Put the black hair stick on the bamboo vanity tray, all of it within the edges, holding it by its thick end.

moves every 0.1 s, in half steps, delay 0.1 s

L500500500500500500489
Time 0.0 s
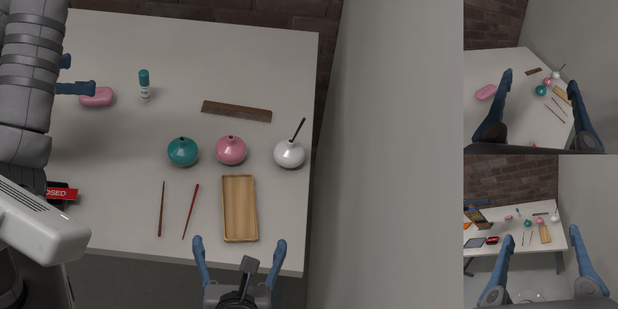C551 R509776420505535593600499495124e526804297 L429790531586531542550473418124e426706508

L509502499505504504500
L521506499515510511478
L538508500525518521500
L551512498535524528467
L564512498544530533500
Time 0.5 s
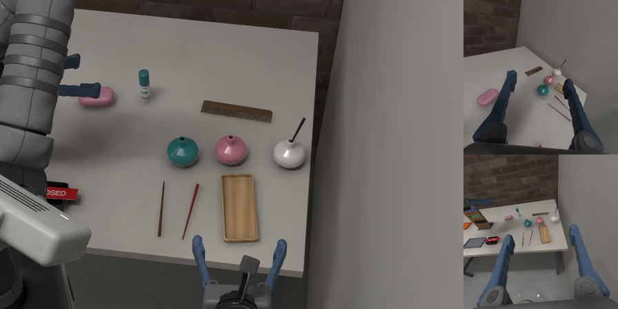C551 R509776420505535593600499495124e526804297 L434791531586534538544489411091e433706506

L571514496550534535489
L577512497553538536500
L579512496553540536489
L579512496554542534500e584494454
L579512496555542532489e582496449
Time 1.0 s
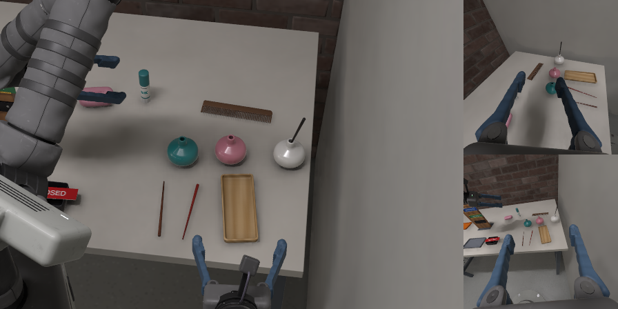C551 R509776420505535593600499495124e526804297 L451794530585544529514534407069e451705498

L579510496555544532500e581498446
L581508497555544531488
L581508497553546530500
L581508497554546528489
L581510497555546526500
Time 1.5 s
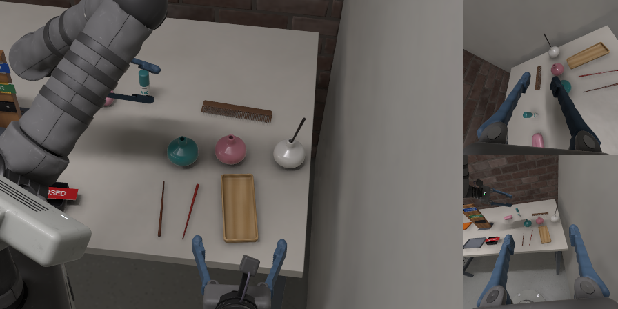C551 R509776420505535593600499495124e526804297 L469796530582554520473568432037e469706486

L583510495555548524500
L583510497555548524500
L583510497555550524500e560520431
L581510497556550522500
L581512497554552522500
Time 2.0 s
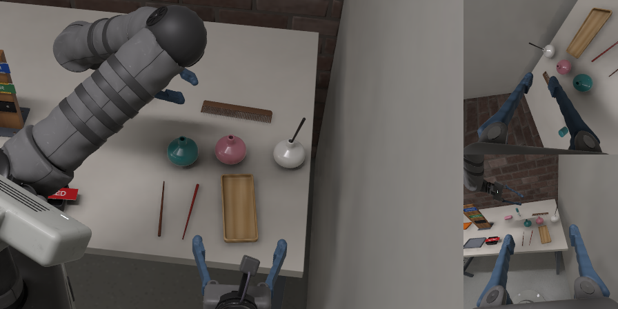C551 R509776420505535593600499495124e526804297 L487798529578561515441579481036e484710471

L581514497555552520500
L583516497555554520500
L581518497553554517500
L581518497553554517500
L580520499554554515500e532534454
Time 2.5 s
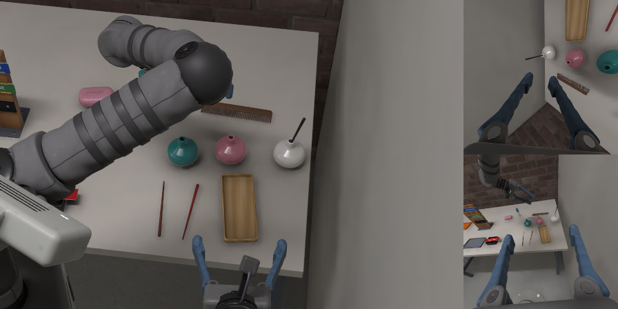C551 R509776420505535593600499495124e526804297 L505802529573568509435565539036e494718459

L580522499554556515500e529536457
L580526501554556515500e525540462
L578530500554556515500
L578534500553558513500
L576536499553558511500
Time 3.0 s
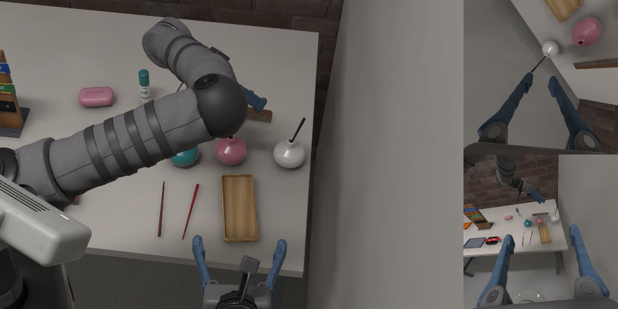C551 R509776420505535593600499495124e526804297 L523808529568573507457532584036e500727450

L571538500549556510500
L563538499546550508500
L552532500538540506500
L539526502530530504500
L525516502518520502500
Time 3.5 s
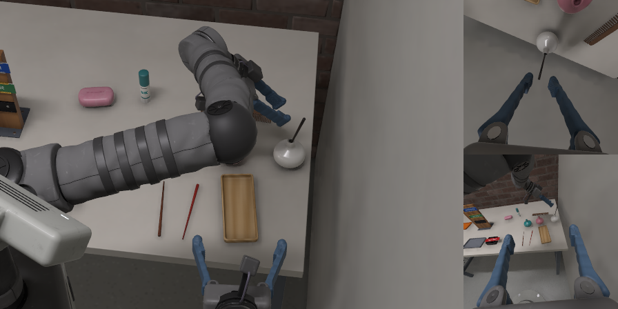C551 R509776420505535593600499495124e526804297 L536816529566575507490500600036e503737447

hold
hold
hold
L508510501501500498497
L516520501500500500494e501512503
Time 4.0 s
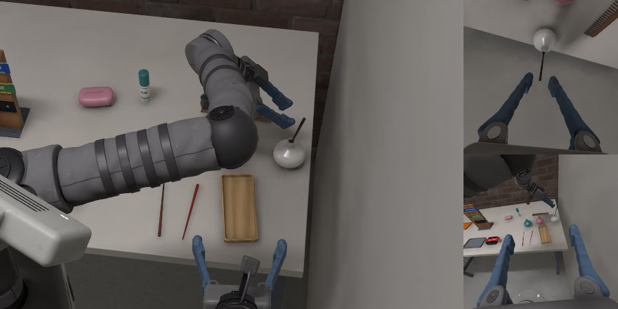C551 R509776420505535593600499495124e526804297 L538817529566575506495496600036e503739447

L527534502e503522503
L532540504500498500491e503528503
L534540505500498500500
L530536504502500501497
L522526503
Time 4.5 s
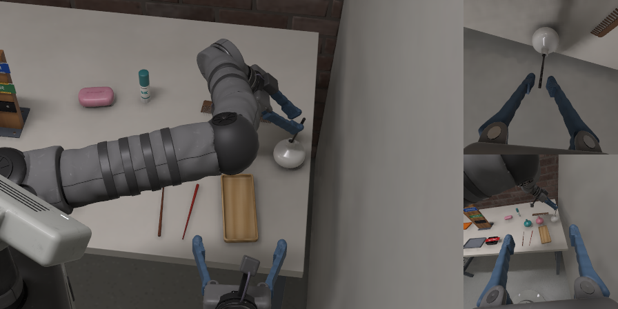C551 R509776420505535593600499495124e526804297 L545825530566575506495496600024e504745448

L516520501
hold
hold
hold
L500500500500500500476
hold
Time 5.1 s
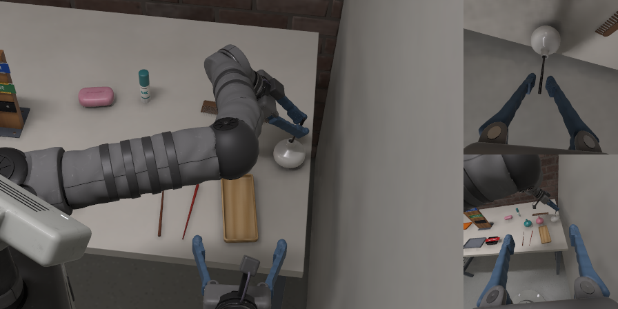C551 R509776420505535593600499495124e526804297 L547828530566575507495496600024e504747448

hold
hold
hold
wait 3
L503488499
L506474500
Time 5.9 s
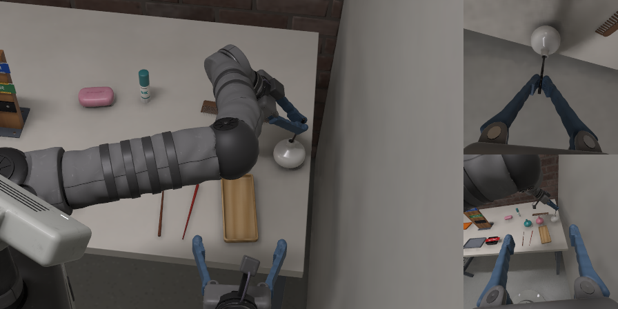C551 R509776420505535593600499495124e526804297 L547828530566575507495496600005e504747448

L511454499
L515440499
L518428497
L518424495497500501500
L516430495489496501500
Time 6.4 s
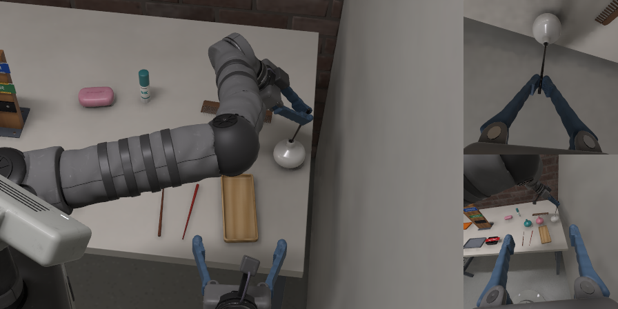C551 R509776420505535593600499495124e526804297 L549816529566575507495496600005e504740445

L510440495479492500500e489456513
L499462491462486500500e485460533
L488480486449482500500e482468549
L477498480441478506500e482480555
L469506477440476510500e482486555
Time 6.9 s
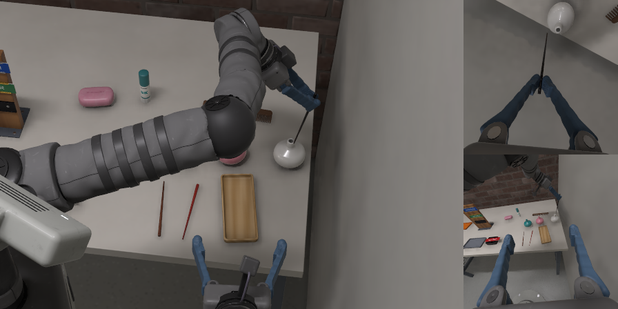C551 R509776420505535593600499495124e526804297 L550806527565576495485519597005e501732452

L464512476440476516500
L458516474441476521500
L454520473443476526500
L451524469446476529500
L447530468449476534500
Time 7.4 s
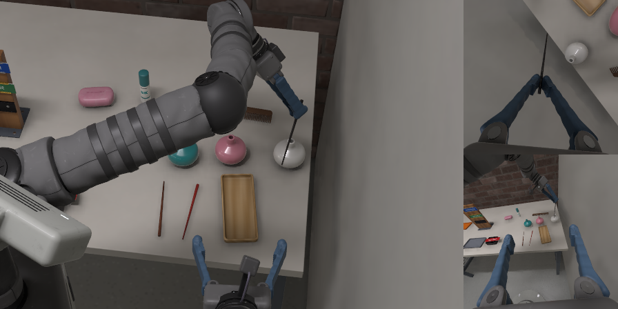C551 R509776420505535593600499495124e526804297 L541809521558577472463555575005e498732461

L445534468452474539500
L443538467455474542500
L443542469460474546500
L443546469464472547500
L445548469469472551500
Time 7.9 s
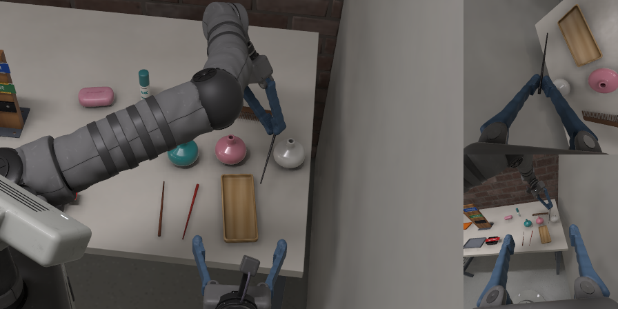C551 R509776420505535593600499495124e526804297 L529817514541579455432559543005e497738465

L445552469475470553500e507540498
L448556473478470556500
L452560474484468556500
L455562477488468557500
L462560481495470553500
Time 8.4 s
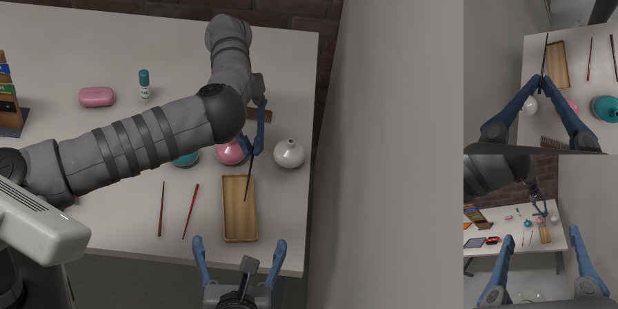C551 R509776420505535593600499495124e526804297 L517830508519583447406531514005e500749463

L471560486499472548500
L478558491503478537500
L485554493503484524500
L491542495502490513500
L496528499
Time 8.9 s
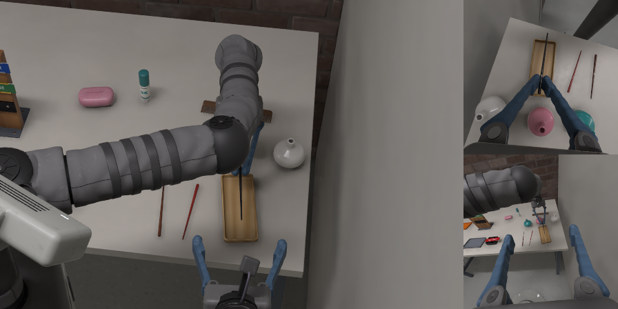C551 R509776420505535593600499495124e526804297 L512842505503586449400501497005e501762459

Le499504502
hold
L502500501501500498500
hold
hold
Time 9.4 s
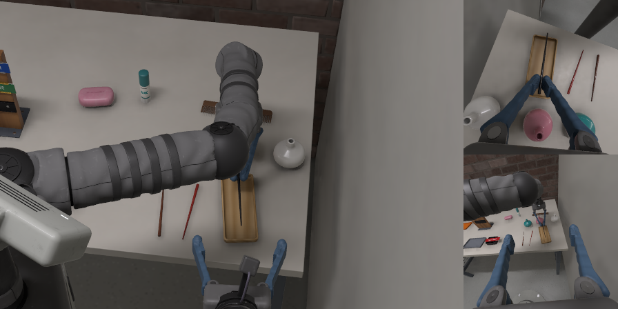C551 R509776420505535593600499495124e526804297 L511845505502586449400500495005e501763459

L500510500
L500520500
L500532500
L500536500
L501538498502498501500
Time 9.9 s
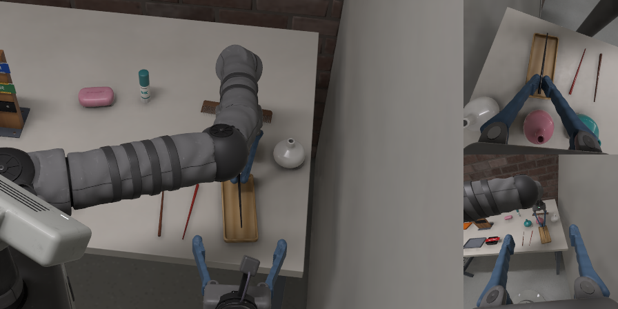C551 R509776420505535593600499495124e526804297 L511848505502586449400500495005e500767460

L501534498
L501528498
L499518502
L499510502
hold
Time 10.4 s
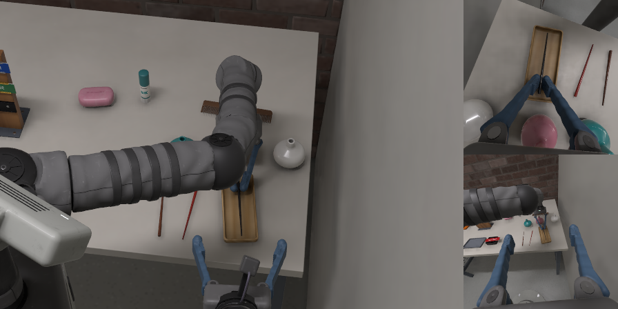C551 R509776420505535593600499495124e526804297 L512855505502586450400500495005e499771460

hold
hold
L500500500500500500511
hold
hold
hold
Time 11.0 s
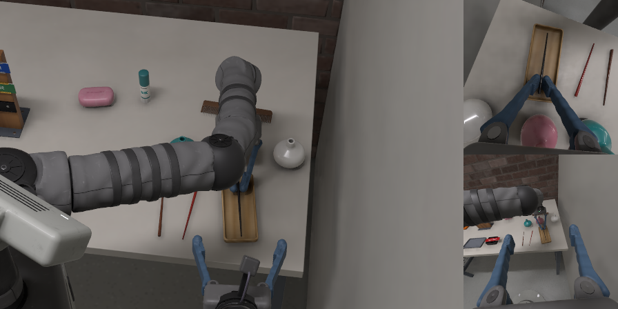C551 R509776420505535593600499495124e526804297 L512855505503587450400500495017e499771460

hold
hold
L500492500
L499476502
L500454506
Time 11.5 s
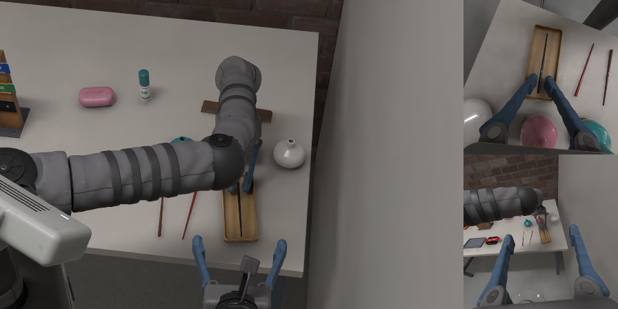C551 R509776420505535593600499495124e526804297 L511854505503587450400500495017e500770459

L498432512
L500414521500502500533
L499402529e499422523
L498400531e495420528
L499406529e491426527
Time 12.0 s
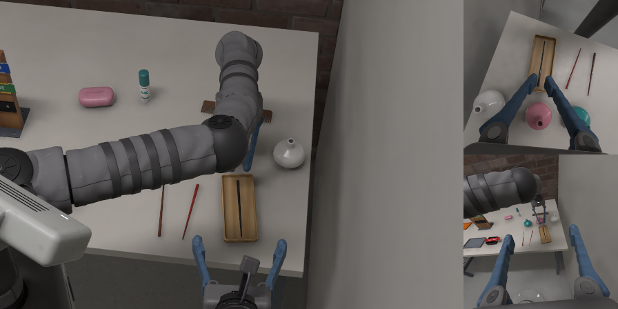C551 R509776420505535593600499495124e526804297 L511837509503587450400500495017e500760461

L498420525
L500438519
L498460512
hold
L499494502
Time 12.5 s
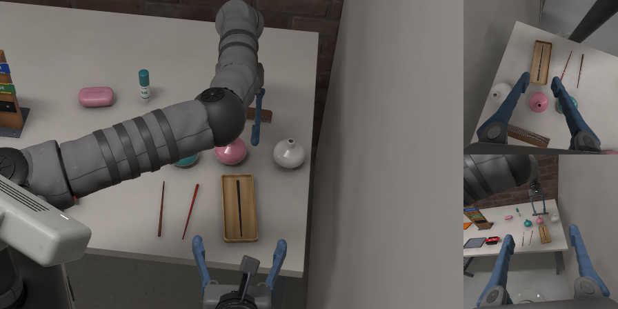C551 R509776420505535593600499495124e526804297 L511822514502587450400500495050e499747466

hold
hold
hold
hold
hold
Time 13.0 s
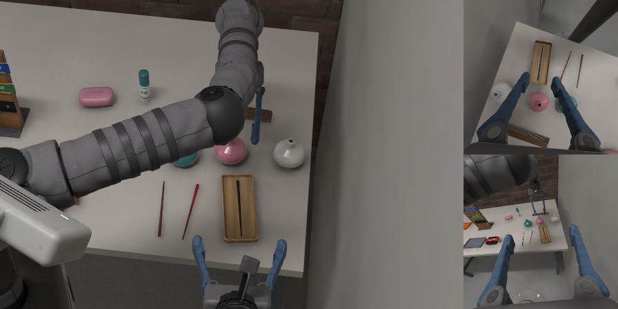C551 R509776420505535593600499495124e526804297 L511822514502587450400500495050e498747466

hold
hold
hold
hold
hold
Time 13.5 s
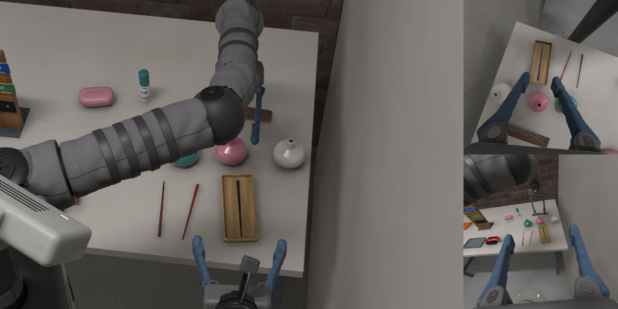C551 R509776420505535593600499495124e526804297 L511822514502587450400500495050e498747466

done
